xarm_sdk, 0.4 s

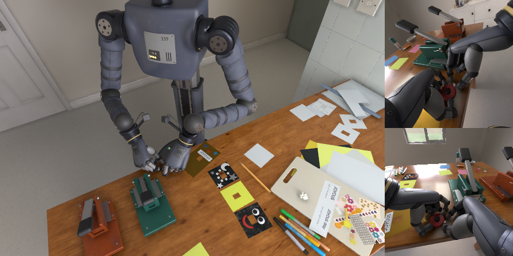R 423 81 18, -20 55 -81, 94 33 0, 7, tips 15 31 125, 15 62 125, 6 44 74, -10 40 66, -22 39 59. L 411 110 -4, -3 -30 -95, -100 6 2, 22, tips 17 -22 106, 17 -72 107, 7 -45 63, -10 -42 57, -22 -41 51. Camera 819 392 766, -61 -25 -75, -32 95 -6
right.set_servo_cartesian([422.9, 80.6, 18.3, -180.0, -36.1, 109.4])
right.set_gripper_position(58)
right.move_thumb(14.7, 31.4, 124.6)
right.move_index(15.3, 62.3, 125.3)
right.move_middle(6.3, 43.6, 74.2)
right.move_ring(-9.9, 40.0, 65.8)
right.move_little(-21.6, 38.9, 59.5)
left.set_servo_cartesian([410.9, 109.9, -4.1, 179.0, -17.7, -93.0])
left.set_gripper_position(194)
left.move_thumb(16.5, -21.6, 106.1)
left.move_index(17.0, -72.2, 107.1)
left.move_middle(6.5, -44.9, 62.8)
left.move_ring(-10.3, -41.6, 56.9)
left.move_little(-21.8, -41.5, 51.4)

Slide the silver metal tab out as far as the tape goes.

right.set_servo_cartesian([420.6, 84.7, 13.9, -180.0, -36.1, 109.3])
right.set_gripper_position(45)
right.move_thumb(14.8, 34.0, 124.6)
right.move_index(15.1, 60.5, 125.4)
right.move_middle(6.3, 43.5, 74.2)
right.move_ring(-9.9, 40.0, 65.9)
right.move_little(-21.4, 38.9, 59.6)
left.set_servo_cartesian([411.0, 109.9, -4.5, 179.0, -17.7, -92.9])
left.set_gripper_position(62)
left.move_thumb(17.3, -34.0, 102.1)
left.move_index(18.8, -59.8, 102.8)
left.move_middle(6.5, -44.9, 62.6)
left.move_ring(-10.6, -41.8, 56.8)
left.move_little(-21.2, -40.7, 51.9)
